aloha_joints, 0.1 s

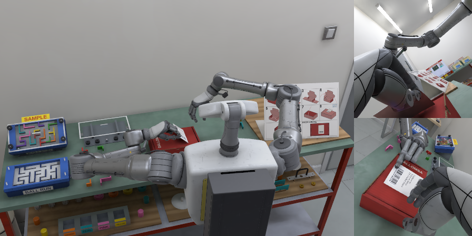R joints 86 44 -70 93 117 -62 -33, 629 -6 161, -7 0 -100, -9 100 0, 29, tips 15 28 134, 24 73 136, 6 74 136, -11 74 131. L joints 38 65 -64 107 8 41 53, 541 119 126, 10 -84 -53, -6 52 -85, 0, tips 18 -45 132, 19 -55 134, 7 -49 68, -11 -46 60. Torso joints 689. Base. Camera -941 320 1274, 81 -11 -57, -12 -99 1
[0.662, 1.143, -1.109, 1.859, 0.144, 0.713, 0.926, 0.00, 0.018, -0.045, 0.132, 0.019, -0.055, 0.134, 0.007, -0.049, 0.068, -0.011, -0.046, 0.060, 1.496, 0.773, -1.223, 1.625, 2.038, -1.083, -0.571, 0.28, 0.015, 0.028, 0.134, 0.024, 0.073, 0.136, 0.006, 0.074, 0.136, -0.011, 0.074, 0.131, 0.689, 0.000, 0.000, 0.000]

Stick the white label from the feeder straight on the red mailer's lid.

[0.665, 1.142, -1.113, 1.852, 0.141, 0.718, 0.927, 0.00, 0.017, -0.067, 0.122, 0.024, -0.024, 0.114, 0.007, -0.049, 0.068, -0.011, -0.046, 0.060, 1.497, 0.773, -1.225, 1.627, 2.032, -1.080, -0.567, 0.28, 0.015, 0.028, 0.134, 0.025, 0.073, 0.135, 0.006, 0.074, 0.136, -0.011, 0.074, 0.132, 0.689, 0.000, 0.000, 0.001]
